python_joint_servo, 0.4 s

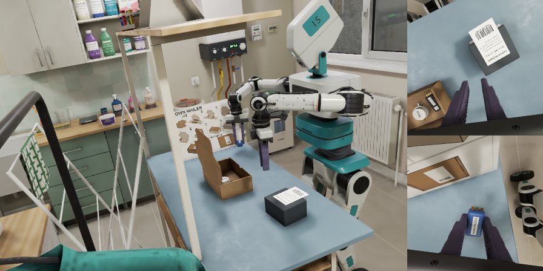R joints 71 79 -75 122 89 -80 -24, 376 -314 56, 7 16 -99, -92 40 0, 32. L joints 113 42 -104 81 106 -94 23, 527 266 196, 1 0 -100, 26 97 1, 26. Torso joints 392. Base. Camera 1037 1250 773, -26 -90 -36, -93 33 -15
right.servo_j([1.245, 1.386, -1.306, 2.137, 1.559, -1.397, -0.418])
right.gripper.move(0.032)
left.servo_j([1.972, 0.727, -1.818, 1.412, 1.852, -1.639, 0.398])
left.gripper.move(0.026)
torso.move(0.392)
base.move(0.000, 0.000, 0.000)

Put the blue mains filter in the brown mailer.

right.servo_j([1.449, 1.110, -1.292, 2.068, 1.567, -1.578, 0.223])
right.gripper.move(0.022)
left.servo_j([1.973, 0.727, -1.818, 1.411, 1.853, -1.640, 0.397])
